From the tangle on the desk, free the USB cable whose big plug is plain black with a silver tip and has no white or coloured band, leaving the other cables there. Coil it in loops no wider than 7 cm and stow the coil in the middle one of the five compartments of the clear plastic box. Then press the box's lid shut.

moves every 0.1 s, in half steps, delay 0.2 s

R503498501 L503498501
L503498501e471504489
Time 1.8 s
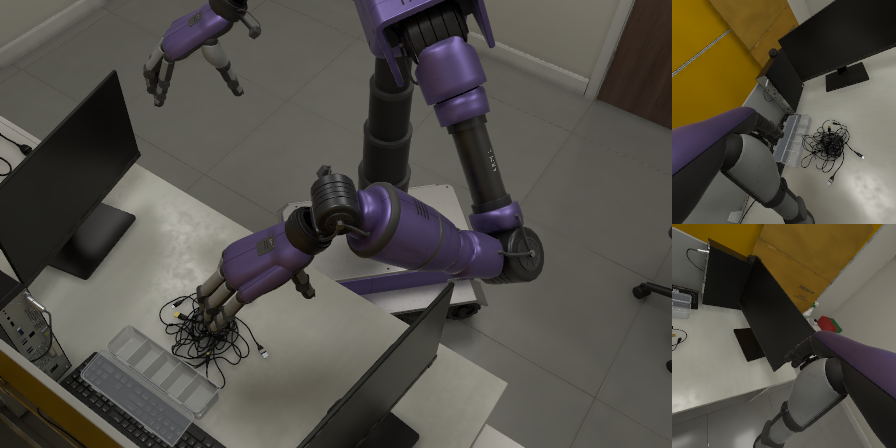C551 R418798602500600500401500483168t526482716i537682718m507683719r478684713l451681680e406709718 L467810455501600499598500517168t526518716i537318718m507317719r478316713l451319680e602801477

Le453524501
Le441536510
Le435536511
Le433534512
Le432532513
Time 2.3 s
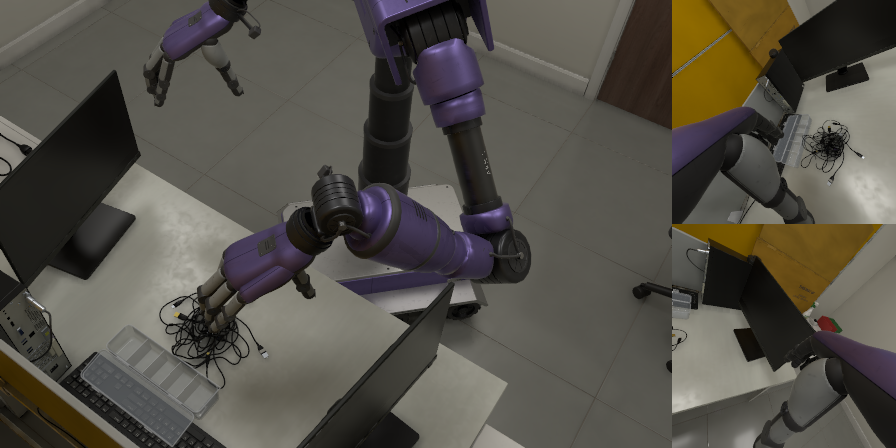C551 R418798602500600500401500483168t526482716i537682718m507683719r478684713l451681680e406709718 L467810455500600500598500517168t526518716i537318718m507317719r478316713l451319680e595809482

Le431532511
Le429530512
Le428528515
Le428524515
Le439518509
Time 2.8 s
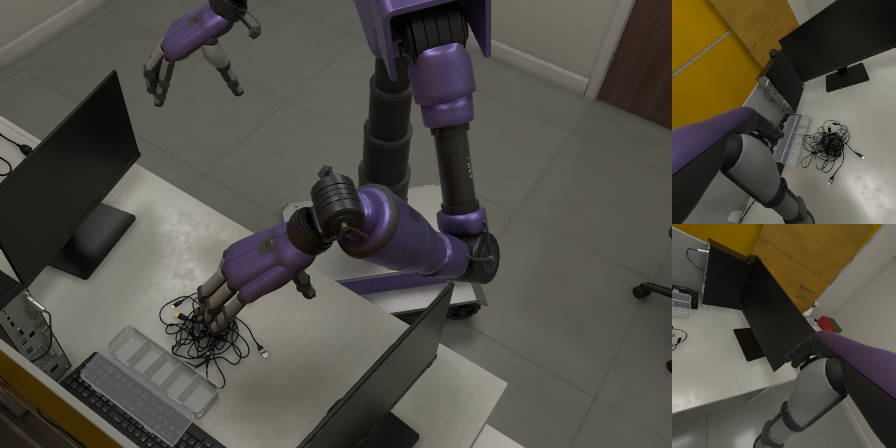C551 R418798602500600500401500483168t526482716i537682718m507683719r478684713l451681680e406709718 L467810455500600500598500517168t526518716i537318718m507317719r478316713l451319680e581820491

hold
R503498501
hold
hold
hold
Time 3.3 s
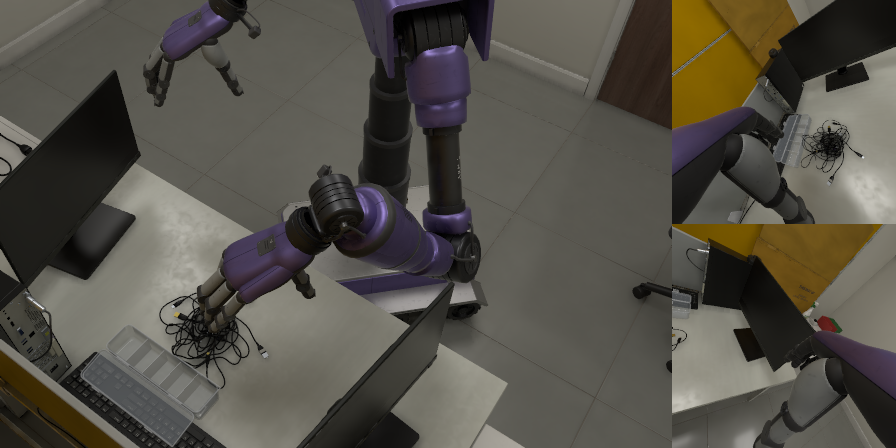C551 R418798602500600500401500483168t526482716i537682718m507683719r478684713l451681680e406709718 L467810455501600500598500517168t526518716i537318718m507317719r478316713l451319680e575822493

hold
Li502500500m501500500r500523502l501506503
Li503500500m502500500r500568488l504547512
Li504500500m503500500r503605443l511597488
Lm503500500r505585413l512602438
Lr504539422l507559420
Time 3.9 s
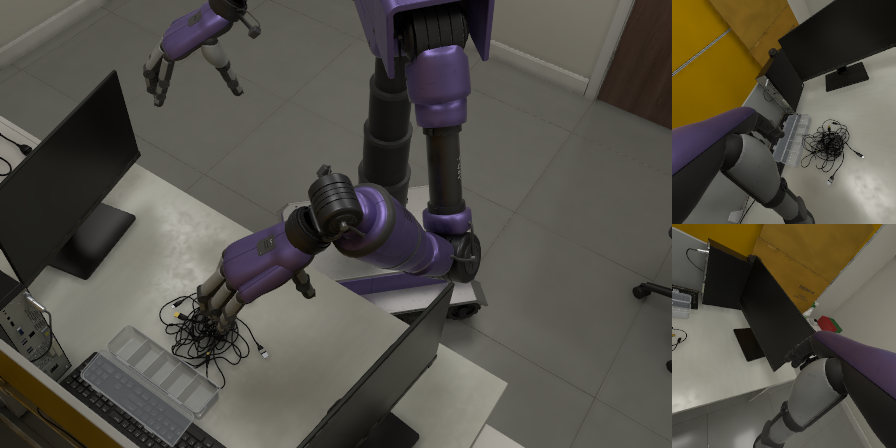C551 R418798602500600500401500483168t526482716i537682718m507683719r478684713l451681680e406709718 L467810455501600500598499517168t526518716i540318718m509317719r479391696l456374690e575822493

hold
Ll500497477
Lt500499500i500503501m500502500r500499495l500498491
L491502512499502498500t500490502i500513501m500510500r500499497e494488481
L477504529496506497500t500486502i500514501m500512500e508472461
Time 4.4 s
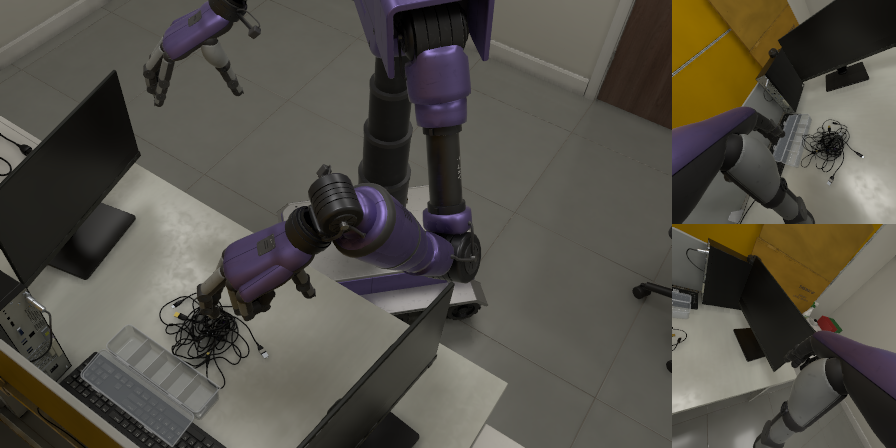C551 R418798602500600500401500483168t526482716i537682718m507683719r478684713l451681680e406709718 L467810455501600499598500517168t526519716i541318719m511317719r483430617l462432607e575822493

L461508549494510494500t500486501i500511500m500512500l501500499e523450434
L449512565494514494500i501510499m500512500e506448433
L443518573495514496500i501511500m500512500
L437522576496514497500i500511500m500512500
L436526575497512499500t500497498i500513500m500512500
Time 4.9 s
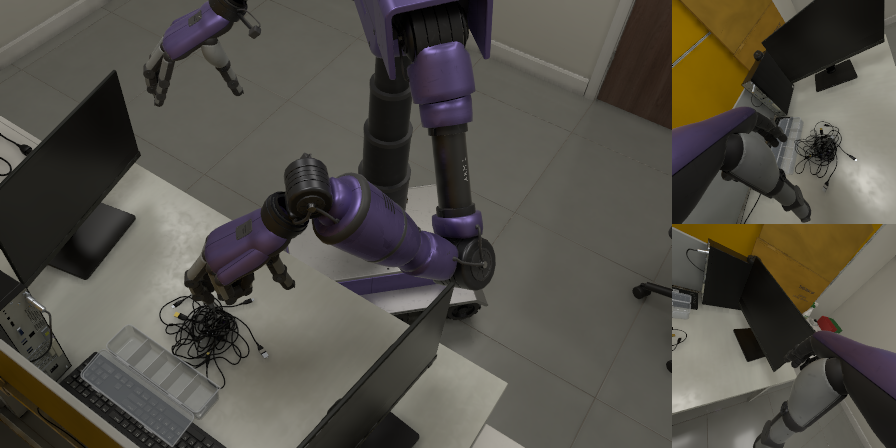C551 R418798602500600500401500483168t526482716i537682718m507683719r478684713l451681680e406709718 L455814470509599494599492508134t526501719i542342719m511339719r483430615l463432604e578812480

L437532572498510501500t500490500i500511500m500512500
L438540569t500488500i500512500m500512500
L439544566502504508500t500489500i500512500m500512500e449530531
L445542561t500489500i500512500m500512500e452532536
L451540555t500489500i500512500m500512500e458530535
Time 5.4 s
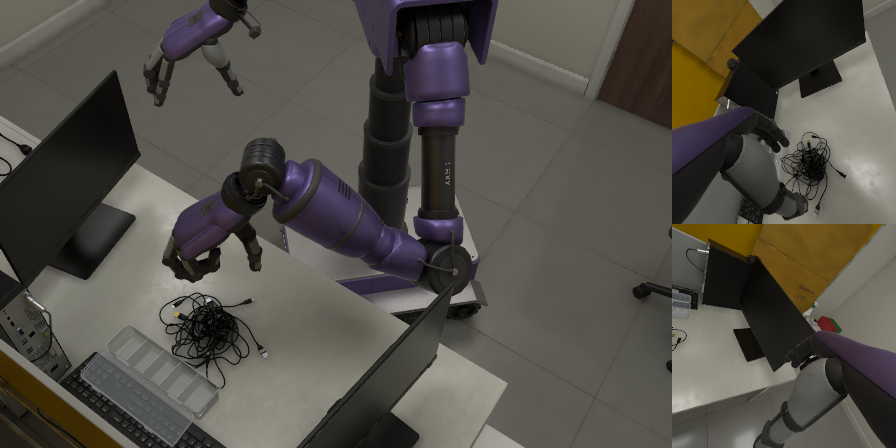C551 R418798602500600500401500483168t526482716i537682718m507683719r478684713l451681680e406709718 L437825488512599491599488503102t526489718i542361719m511358719r483430615l463432604e563813479

L462530542t500489500i500512500m500512500
L474520531t500489500i500512500m500512500
L488510516t500489500i500512500m500512500
Lt500489500i500512500m500512500
Lt500489500i500513500m500512500
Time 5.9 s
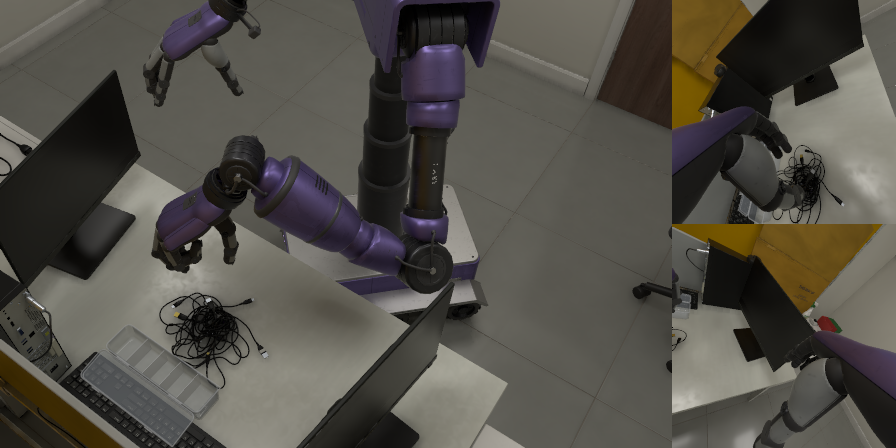C551 R418798602500600500401500483168t526482716i537682718m507683719r478684713l451681680e406709718 L429831496510599491599490502065t526471718i542381720m511378719r483430615l463432604e557817485

Lt500488500i500506500m500512500
L501500502t500488500i500505500m500505500
Lt500488500m500504500
Lt500488500
Lt500498499i500502499
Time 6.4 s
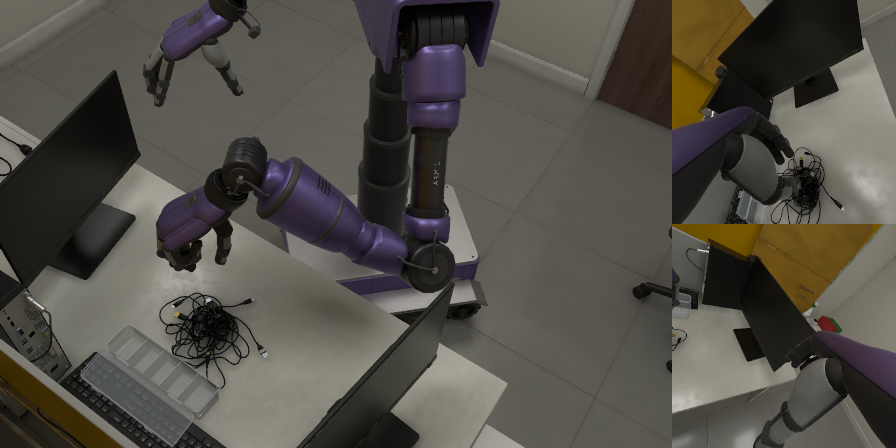C551 R418798602500600500401500483168t526482716i537682718m507683719r478684713l451681680e406709718 L429831496509599492600491502036t527453718i542391720m511391719r483430615l463432604e559818485

Lt500493498i499505499m500505498r500500497l500500497
L504504500t500496500i499500500m501500500r499500500l501500500
L503526498t500493499i500502500m500502499r500500499l500500499
L503552496t501489498i500504499m500504499r500499496l500499496
L502576495t500500501i501498500m500498500r500500501l500500501
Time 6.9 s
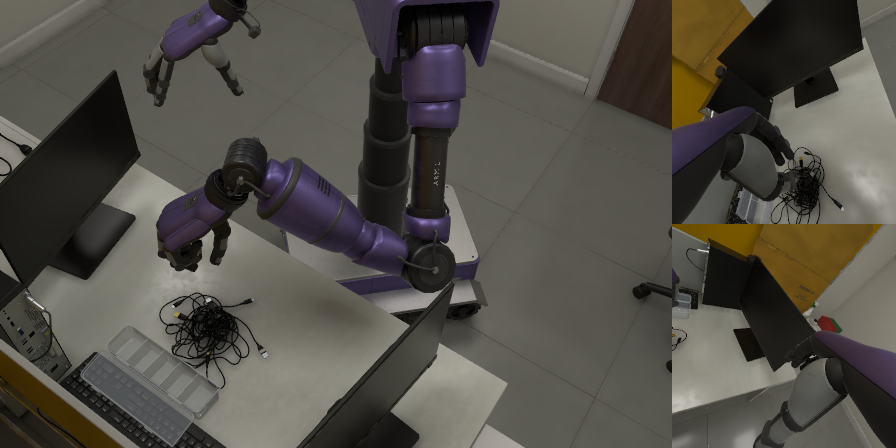C551 R418798602500600500401500483168t526482716i537682718m507683719r478684713l451681680e406709718 L429834496509599492600491502025t527445717i541394719m511393719r482430614l463432604e560818486

L502588495498498501500m500497501
L503594496t499505502l501500503
L503590496499498503500l501500501e518522536
L504578495
L503564498
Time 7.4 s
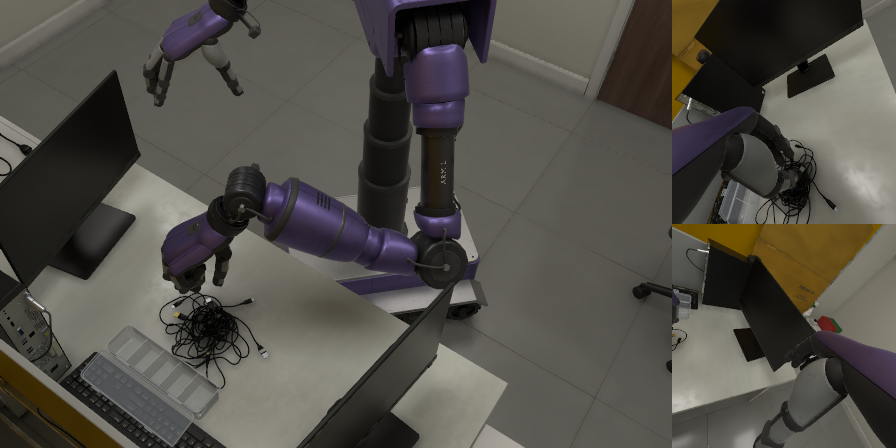C551 R418798602500600500401500483168t526482716i537682718m507683719r478684713l451681680e406709718 L429859494511599492599489503026t526444718i542392719m511392719r483430615l463431604e569822492

L503546498
L503532501
L503524501
L503526501
L502524499
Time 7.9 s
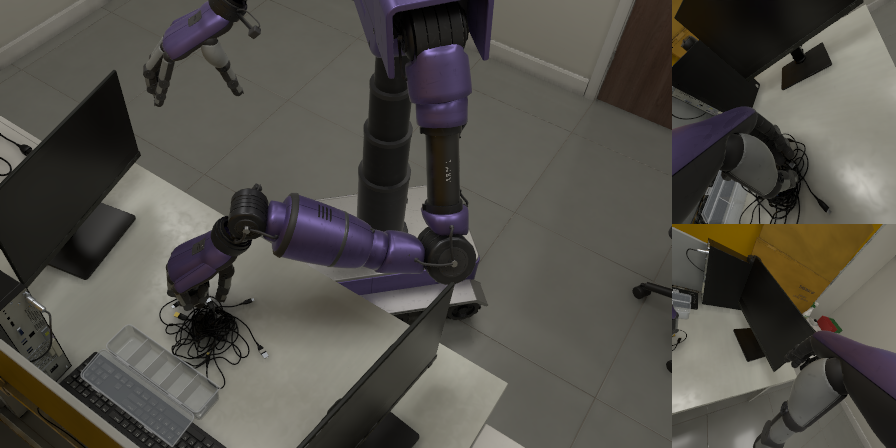C551 R418798602500600500401500483168t526482716i537682718m507683719r478684713l451681680e406709718 L429869494510599492599490503026t526444718i542392719m511392719r483430615l463432604e574824496

L503518501
L503510501
hold
hold
hold
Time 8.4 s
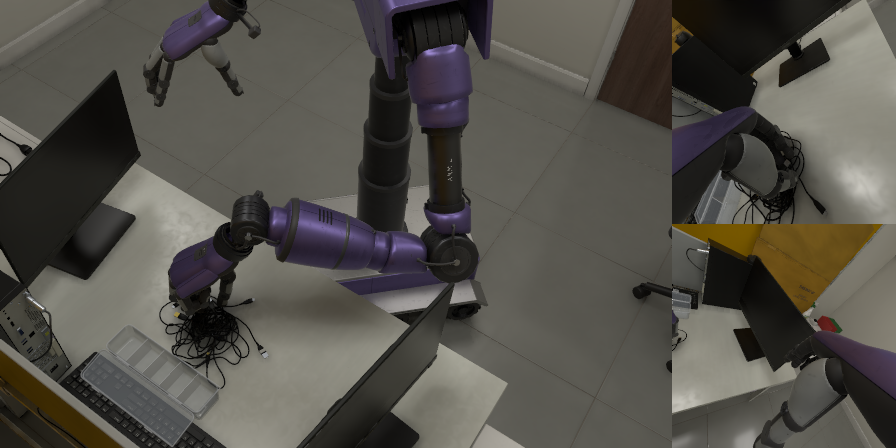C551 R418798602500600500401500483168t526482716i537682718m507683719r478684713l451681680e406709718 L429873494509599492600491503026t526444718i542392719m511392719r483430615l463432604e575825497

hold
L503498501
hold
L503498501
hold
L503498501
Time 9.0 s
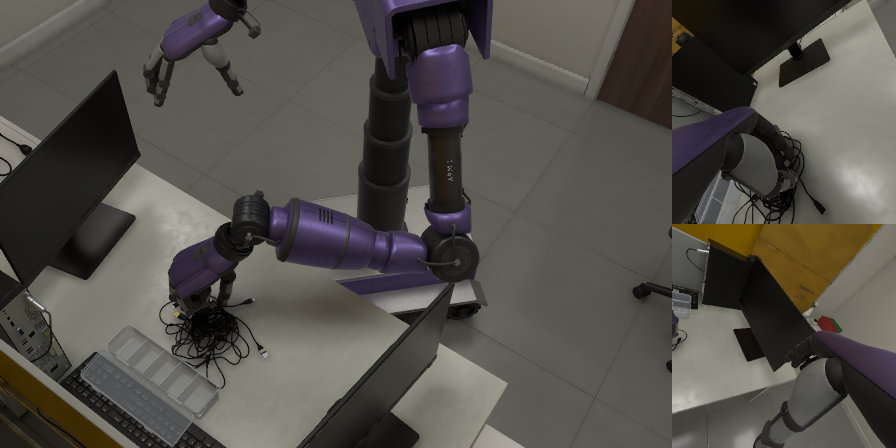C551 R418798602500600500401500483168t526482716i537682718m507683719r478684713l451681680e406709718 L429873494509599491600491503026t526444718i542392719m511392719r483430615l463432604e575825497

hold
Lt500494500i500504500m500505500
hold
Lt500494500i500504500m500505500
Lt500495500i500505500m500505500
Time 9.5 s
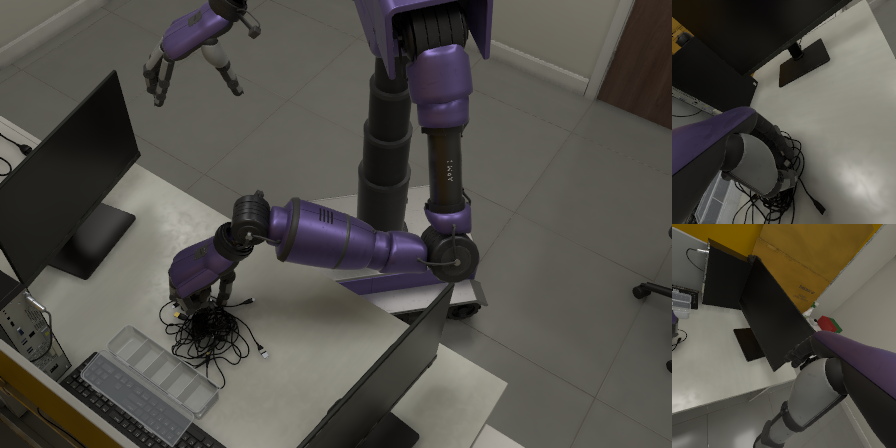C551 R418798602500600500401500483168t526482716i537682718m507683719r478684713l451681680e406709718 L429873494509599491600491503017t527439718i542395719m511396719r483430615l463432604e575825497

Lt500495500m500505500
Lt500495500i500505500m500506500
Lt500495500i499505500m500506500
Lt499500499i499505500m500501499
Li500505500
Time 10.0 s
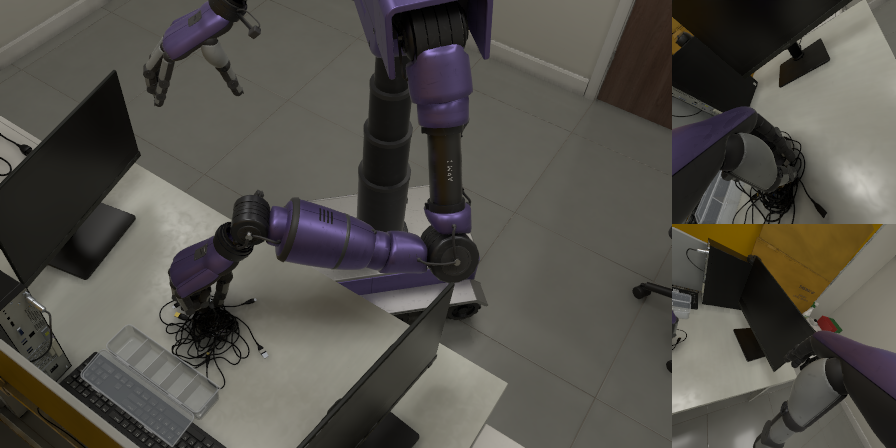C551 R418798602500600500401500483168t526482716i537682718m507683719r478684713l451681680e406709718 L429873494509599491600491503007t527435719i542402720m511400721r483430615l463432604e575825497

Li500506500
Lt500499500i500506500
Lt500499500i499507499
Lt501498500i499503499m500501500
Lt501492498i499504498m500504499r500500498l500500498
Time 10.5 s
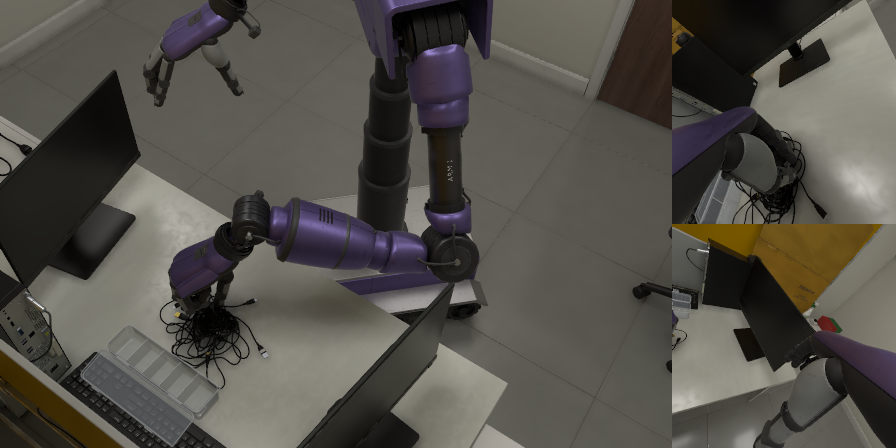C551 R418798602500600500401500483168t526482716i537682718m507683719r478684713l451681680e406709718 L429873494509599491600491503006t526437718i542409720m511400719r483430615l463432604e575825497

Lt502487496i499505498m500507498r500500495l501500495
Lt502485496i498507498m499507497r500500495l501499495
Lt501489497i499505499m499506498r500500495l502499496
Lt501491498r500499495l501499496
Lr500499495l501499496
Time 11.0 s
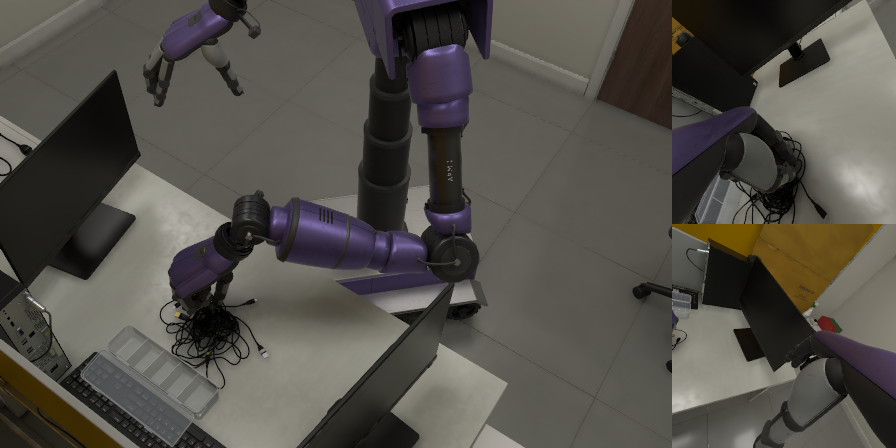C551 R418798602500600500401500483168t526482716i537682718m507683719r478684713l451681680e406709718 L429873494509599491600491503001t526433717i541410719m511400720r483430610l463431599e575825497

Lr500499495l500499496
Lt501490497i499504498m500507497r500499495l500499496
L503494501
L503480501r499499496l500499496
L502464499
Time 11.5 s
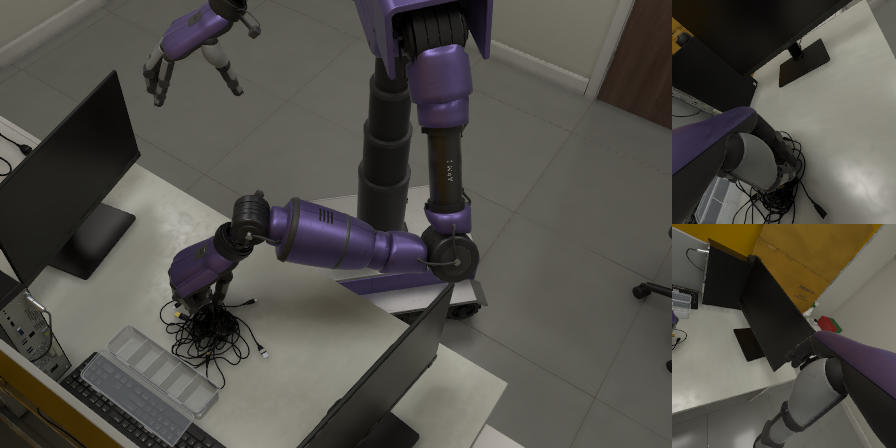C551 R418798602500600500401500483168t526482716i537682718m507683719r478684713l451681680e406709718 L429873494509599492600491503001t526433718i542411719m511400720r483429602l462429593e575825497

L502456499t501489497i498505499r499498497l500499497
L503456501t501488497m500508497l500499498
L503458501t501486496i498506498r500497498l500499499
L502458499m500509496
L502460499m499509496r500498499
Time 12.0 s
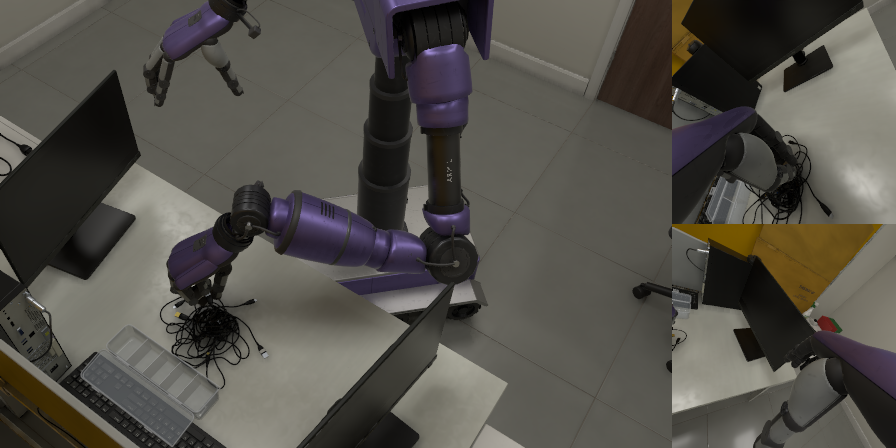C551 R418798602500600500401500483168t526482716i537682718m507683719r478684713l451681680e406709718 L429861494508599491600492503001t526433718i541412719m511400720r483426598l461427589e573823494

L503458501e454500491
L500458500
L500460500
L503464501
L503470501t501488496i499504498
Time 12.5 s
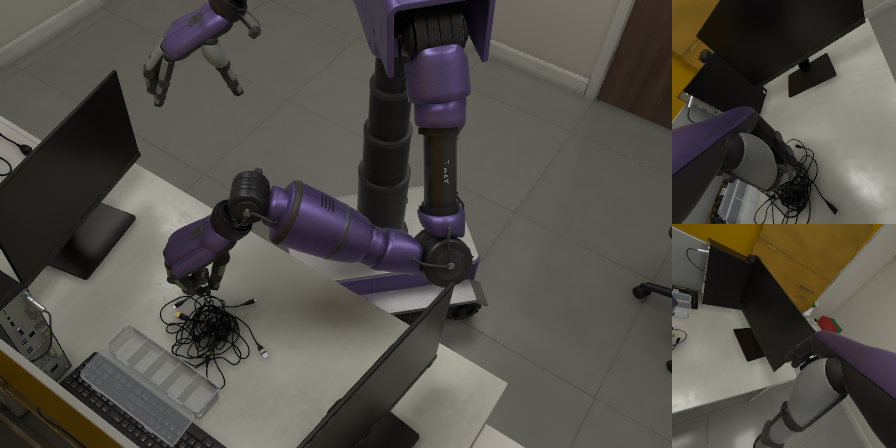C551 R418798602500600500401500483168t526482716i537682718m507683719r478684713l451681680e406709718 L429851494509599491600492503000t526433718i541412719m511400720r483425598l461427589e569822492

Lt502487496i499505498
hold
L502500499t501489497i499504499m500508497
Lt501491497i499503499m500507497
L503492501
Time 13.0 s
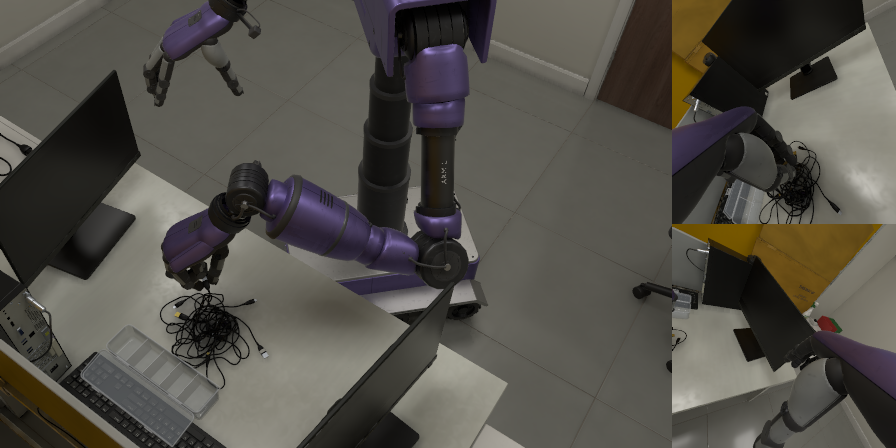C551 R418798602500600500401500483168t526482716i537682718m507683719r478684713l451681680e406709718 L429848494509599492600491503001t526433718i542412719m511400720r483425598l461427589e567821490

L504478503
L503462501
L503454501t501489497i499504499m499508497
L501452502t501488496i498504498m499508496
L502454499t501486496i498505498m499509496
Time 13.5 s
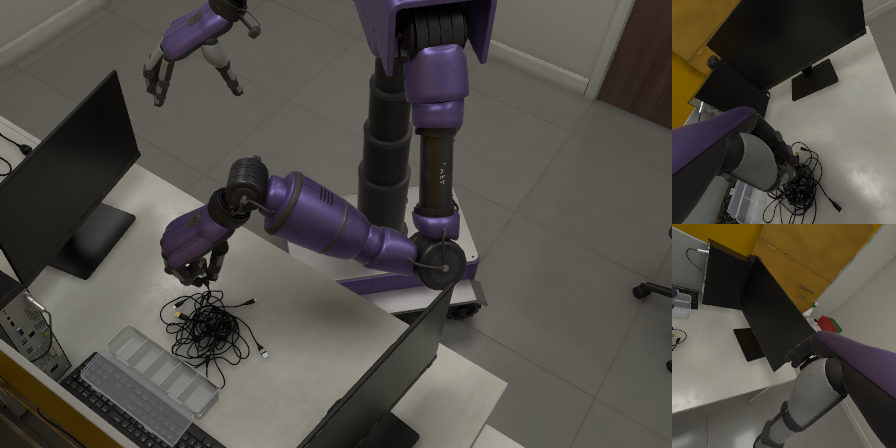C551 R418798602500600500401500483168t526482716i537682718m507683719r478684713l451681680e406709718 L429840494509599491600492503001t527433718i542412719m511400720r483425598l461427589e565820488

L502454499
L502454499
L503454501
L501460502
L503468501
